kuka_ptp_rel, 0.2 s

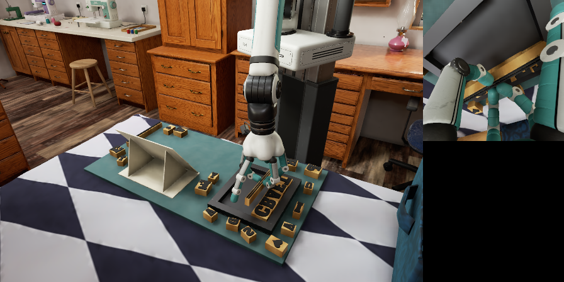R joints -45 49 101 11 25 -81, 436 409 69, 1 12 -99, -45 89 10, 10, tips 0 -13 133, 105 -34 136, 7 11 133, -8 11 133, -99 -32 139. Torso joints 741. Base. Camera 847 866 567, -42 -74 -52, -86 51 -4

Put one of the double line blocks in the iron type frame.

PTP_REL {A1 -0.18, A2 0.14, A3 -0.06, A4 -0.93, A5 -0.14, A6 1.16}
GRIP(0.0)
